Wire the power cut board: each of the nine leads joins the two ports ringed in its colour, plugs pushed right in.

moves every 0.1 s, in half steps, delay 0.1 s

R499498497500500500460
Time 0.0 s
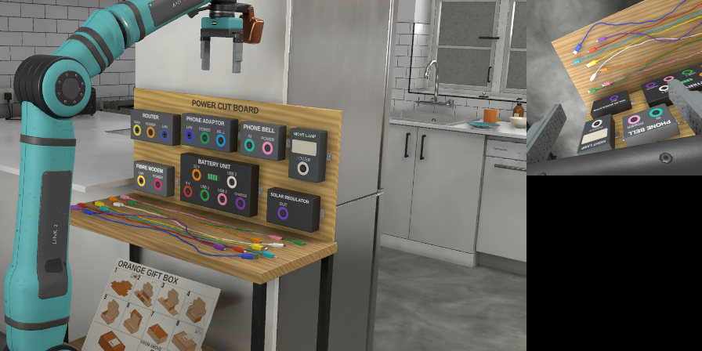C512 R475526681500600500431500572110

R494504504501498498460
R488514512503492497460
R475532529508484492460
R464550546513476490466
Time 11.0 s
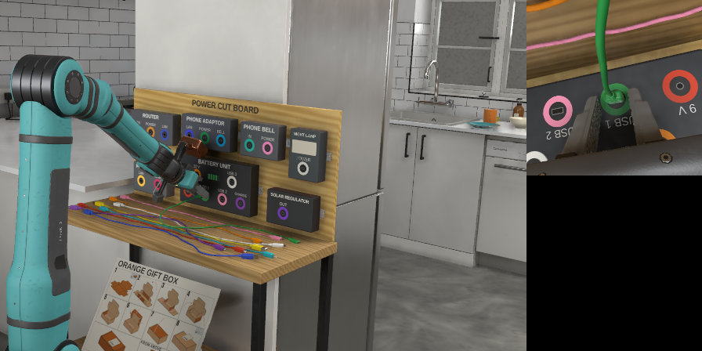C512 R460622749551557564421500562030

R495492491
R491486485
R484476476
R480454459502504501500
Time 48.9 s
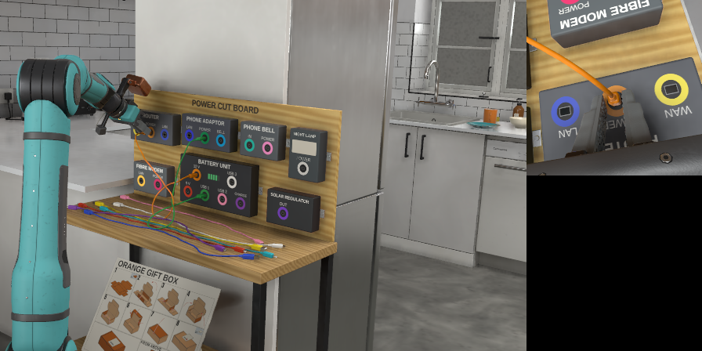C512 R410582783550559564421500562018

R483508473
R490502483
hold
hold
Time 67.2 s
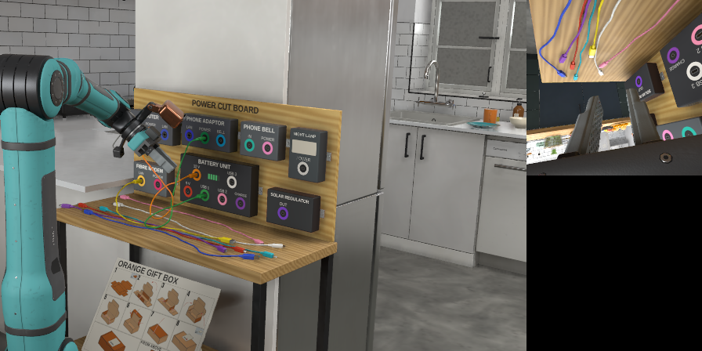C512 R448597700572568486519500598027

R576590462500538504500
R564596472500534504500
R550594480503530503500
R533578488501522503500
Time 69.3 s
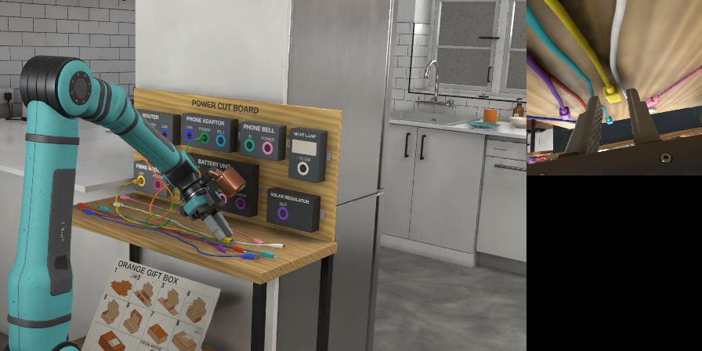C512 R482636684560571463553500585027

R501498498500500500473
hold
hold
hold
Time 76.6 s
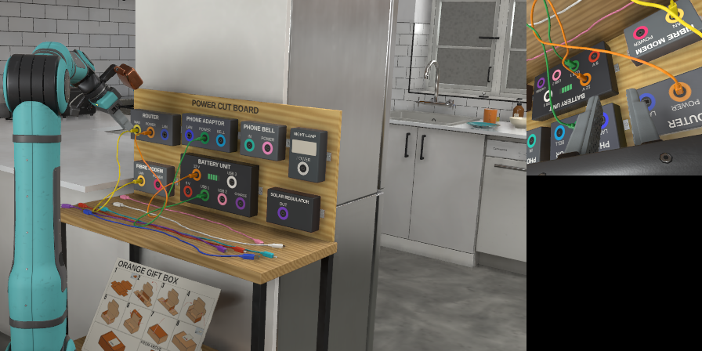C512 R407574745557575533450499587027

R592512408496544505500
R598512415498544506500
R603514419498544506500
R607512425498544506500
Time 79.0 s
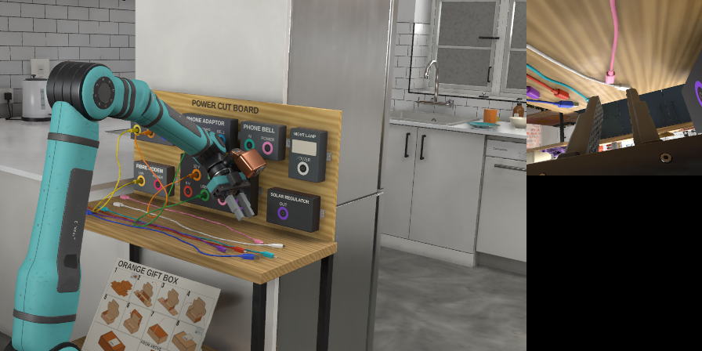C512 R495625695551570450571499571027

hold
hold
R509502489499502502500
R518506477499506502500
R533514457499512502500
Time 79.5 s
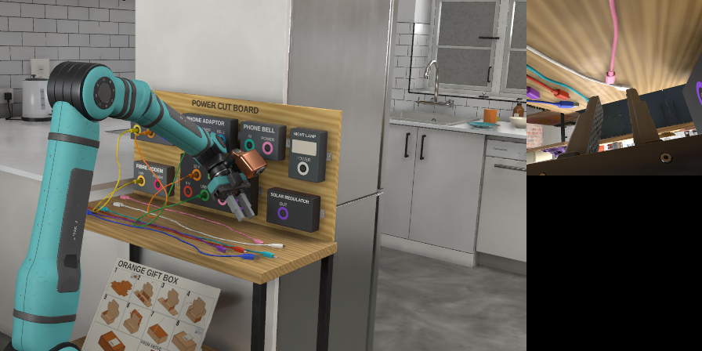C512 R496625694549571449572500570027

R543522444500514500500
R543536444500514500500
R534546456500512500500
R519546475
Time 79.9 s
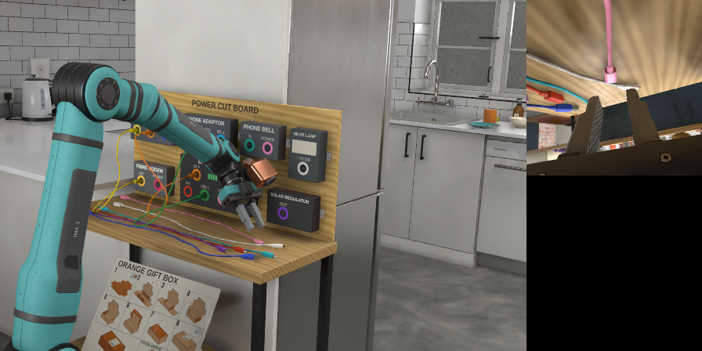C512 R503631685545571445577500563027

R507538488
R502522496
hold
hold
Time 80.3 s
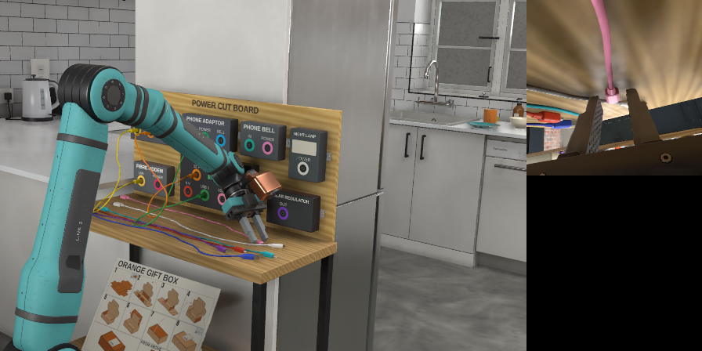C512 R505637683544571444578500562027

hold
R499498497502500501473
hold
hold
hold
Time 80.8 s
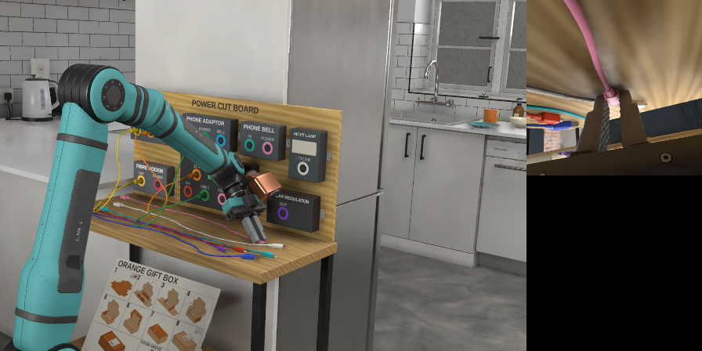C512 R504637683544571445578500562012

R502490494
R506476490500496500500
R520460472500492500500
R541450448500486500500
R560450423502482501500
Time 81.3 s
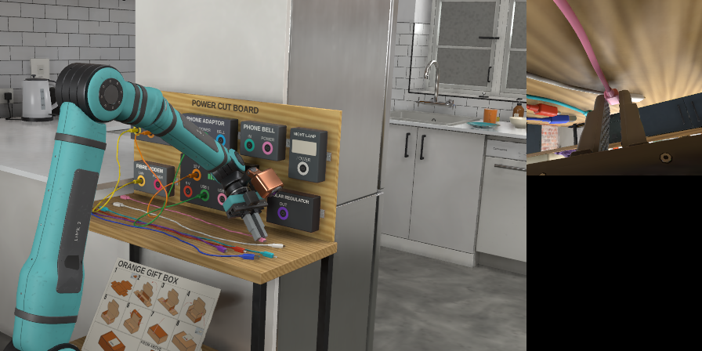C512 R507633680545571446576500565012

R572452411502478501500
R576456406502476501500
R577460404502476501500
R577462404503476499500
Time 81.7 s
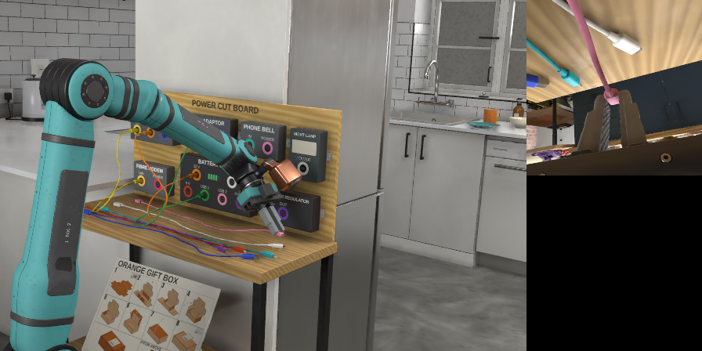C512 R520624665551572454567501575012

R578464402503476499500
R579464403502476501500
R579464403500476500500
R579468405500476500500
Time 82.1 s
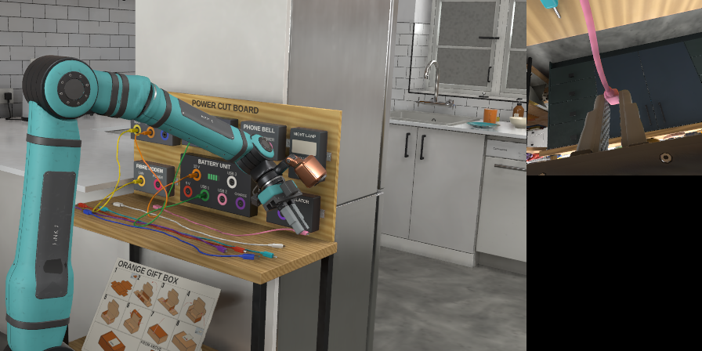C512 R534618647556574463555500584012

R577468404500476500500
R578468402502476501500
R578468402502476501500
R579466405502474501500
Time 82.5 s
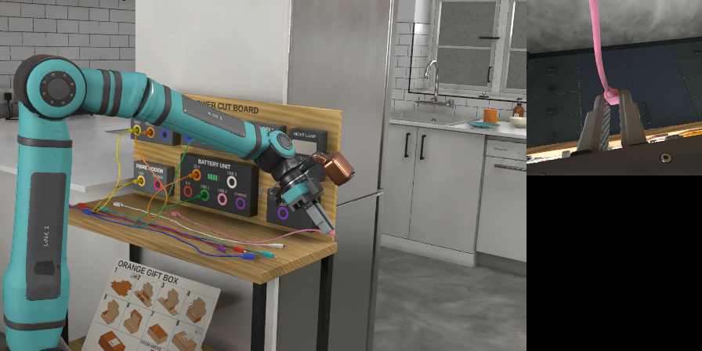C512 R549613629561575472541500591012

R576460410500470500500
R564446436501466498500
R540430476501462498500
R507424525500464496500
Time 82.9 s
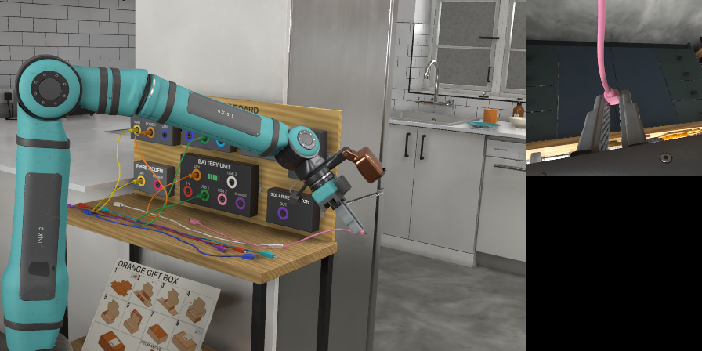C512 R562605615564575485523500597012

R476426568500470496500
R452438595500476496500
R441446605502480496500
R436452606502480496500
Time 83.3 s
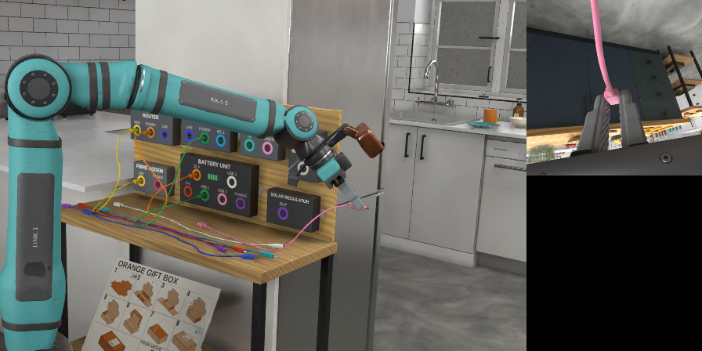C512 R558593627568574497504500600012

R434458607502478496500
R429462607501476498500
R426466606501474498500
R422472604503472499500
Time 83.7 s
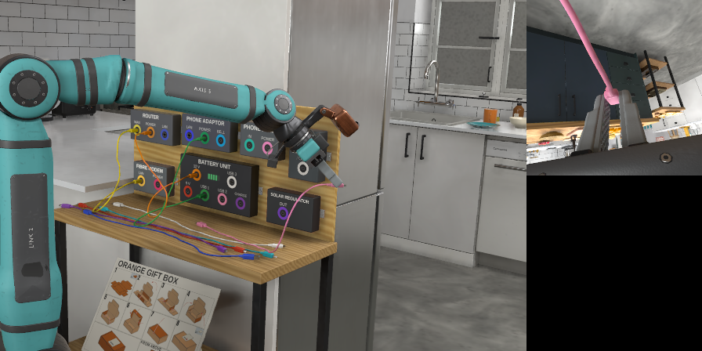C512 R548586644569572505492500600012

R418478602503468499500
R415484601503464499500
R409490599502460501500
R408494596502456501500
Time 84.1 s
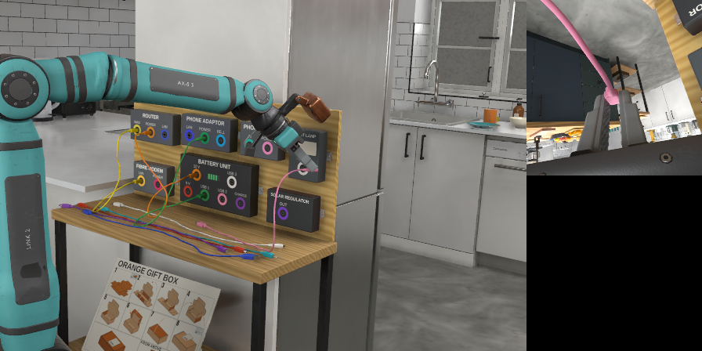C512 R533582663568571519473500596012

R408494596502454501500
R408494596502454501500
R409494599502454501500
R412492598502454501500
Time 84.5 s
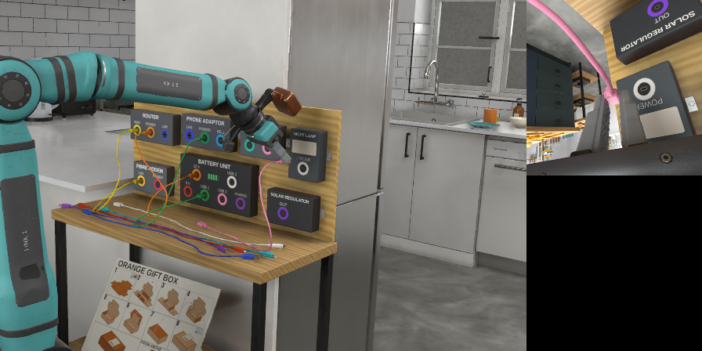C512 R515581683559571539445500583012

R415490595502456501500
R428490580502462501500
R444490561502470501500
R465492537501480503500
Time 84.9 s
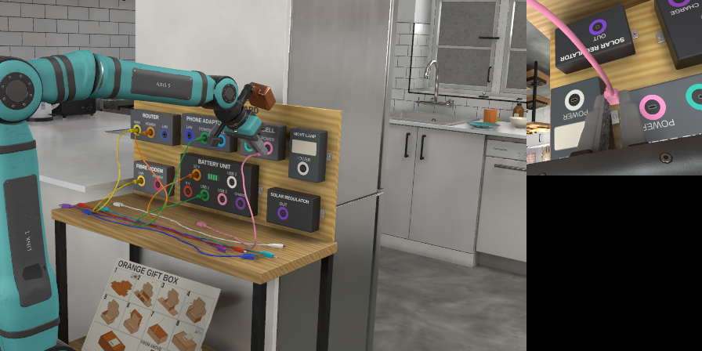C512 R501579700547571553425501566012

R483496519
hold
hold
R499498497
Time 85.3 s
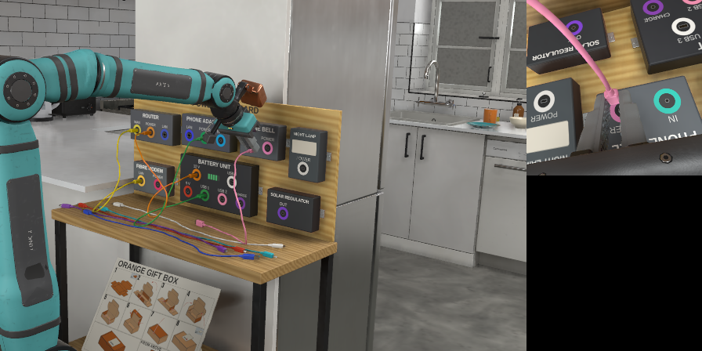C512 R498578703543571556421499561012

hold
hold
hold
R498498499
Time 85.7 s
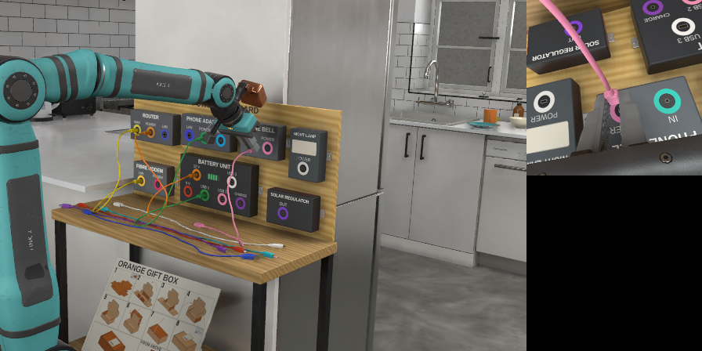C512 R498578703543571556421499561012

hold
hold
hold
R507498509
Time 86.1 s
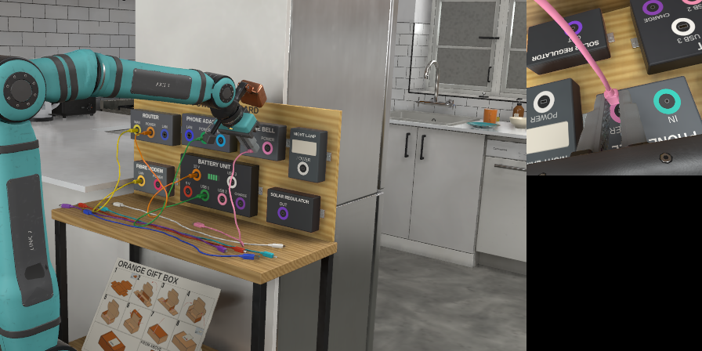C512 R498579703543571556421499561012

R515498521
R524498536499500497500
R529496540
R525496534
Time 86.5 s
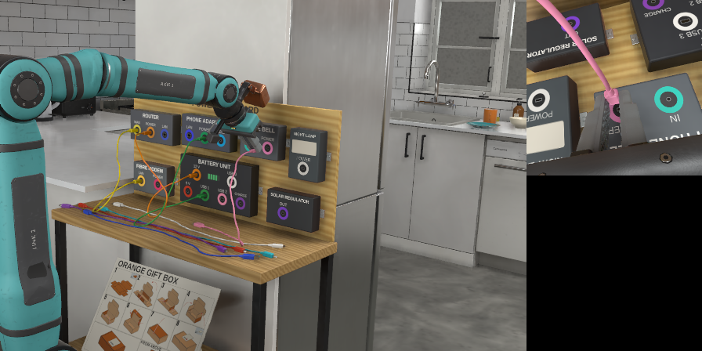C512 R500579707543571556421500561012

R520496526
R514496519
R511498515
R511500515
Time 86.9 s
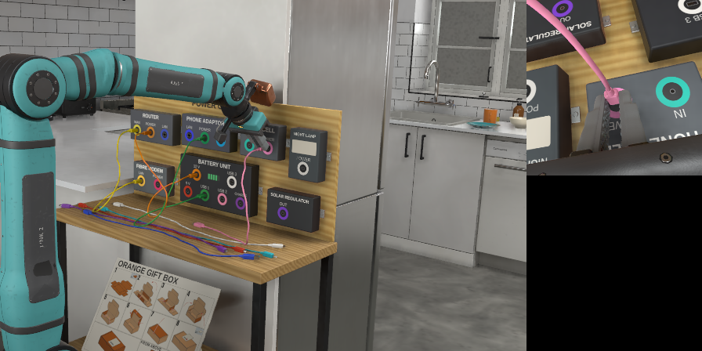C512 R505578713543571555421501561012

R513502516
hold
hold
R503500503
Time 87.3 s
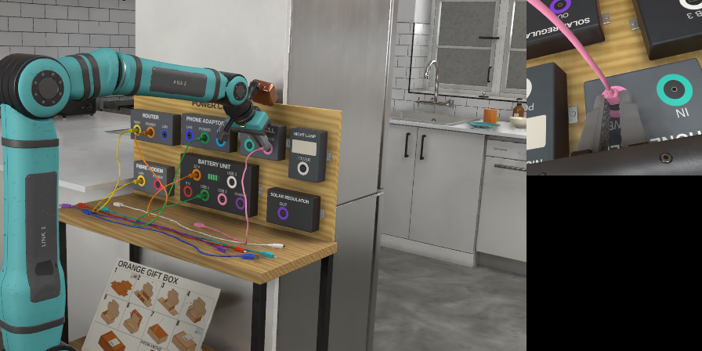C512 R505578714543572555421501561012

R499498497503500499514
hold
hold
R497494497
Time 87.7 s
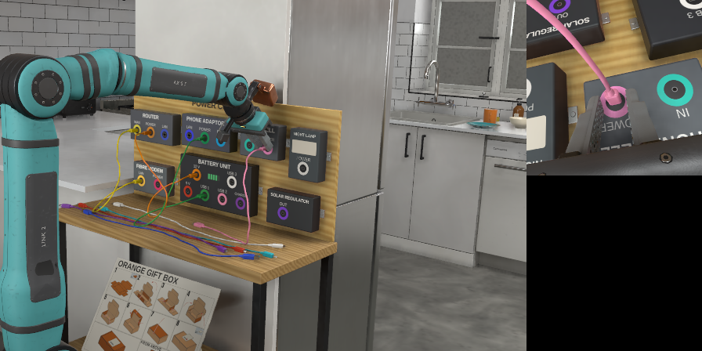C512 R506579714543571555421500561026

R494492493
R488486486
R480476476500498500500
R462458460500492500500
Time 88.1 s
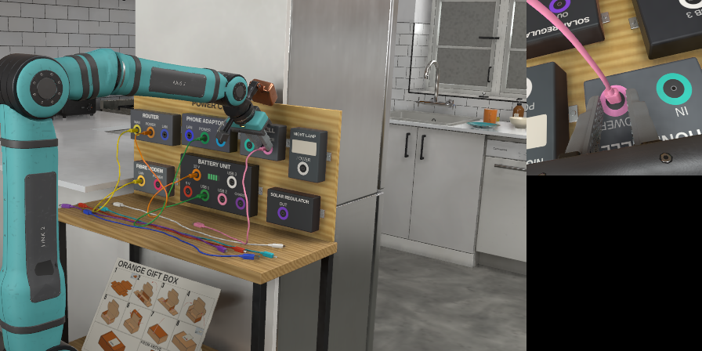C512 R505578713543571556421500561026

R446446452500484500500
R436446456500474500500
R436456467500464500500
R439472479500458500500
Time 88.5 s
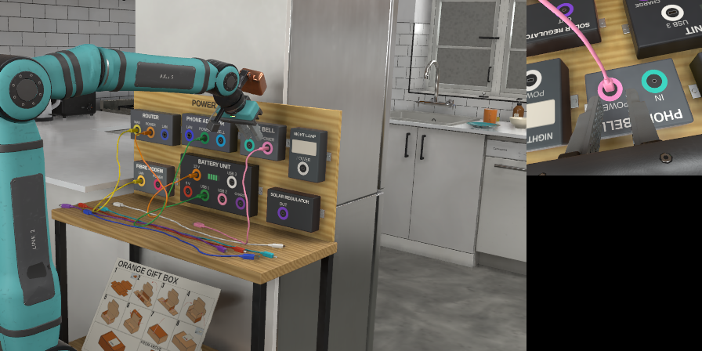C512 R496570706539571559416500554026

R442484482497454501500
R443496487497454501500
R444506488497454501500
R446518490499456502500
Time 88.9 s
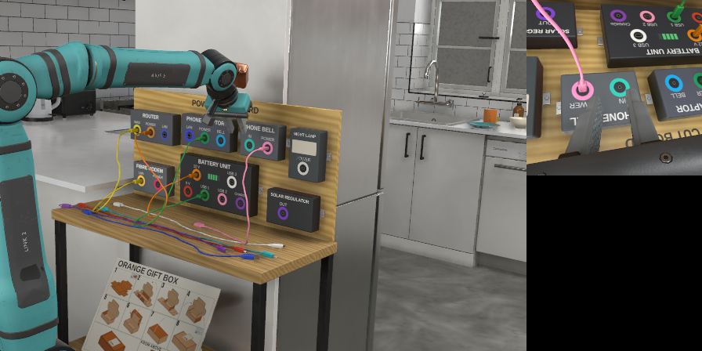C512 R484566702519572567403501526026

R447526493499456502500
R448536496497456501500
R451546497497454501500
R453554498497454501500
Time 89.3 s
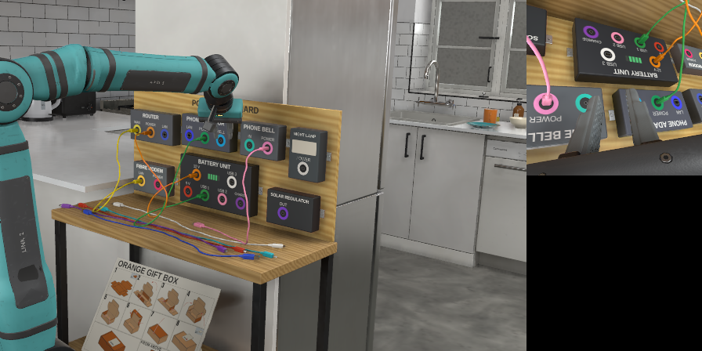C512 R475572701499572569400501498026

R454562500497456501500
R456568501497456501500
R456570501497456501500
R457574499498456499500
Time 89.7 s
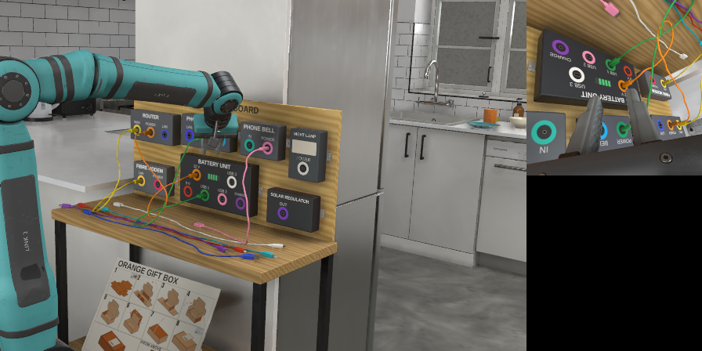C512 R467584702480573565405501469026

R458578498500456500500
R457584493501456503500
R461588490504456506500
R470598488510460508500
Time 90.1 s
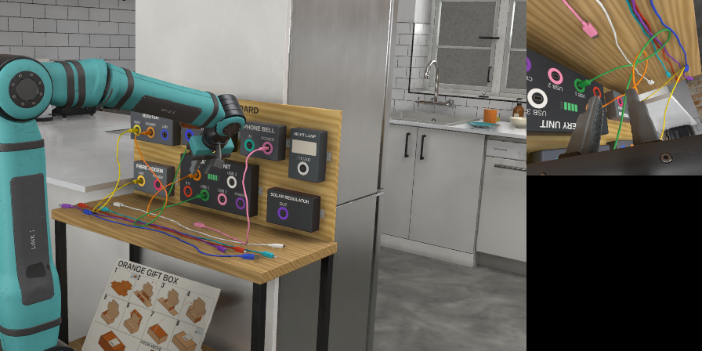C512 R459599701462573557417501444026

R484600491514466512500
R509592510512478512500
R528576531507486509500
R541558552
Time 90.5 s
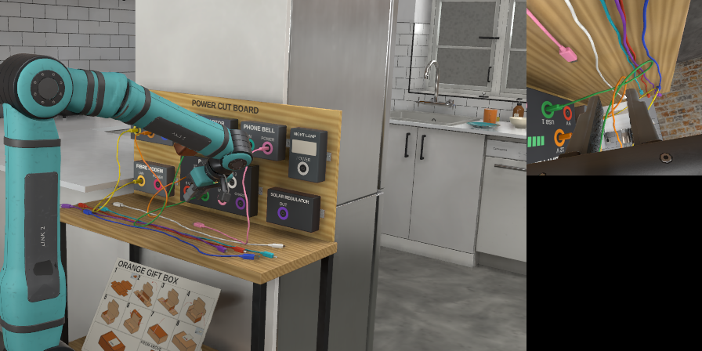C512 R457617702447566554429501429026

R545544558
R539530551
R530520538
R517510522
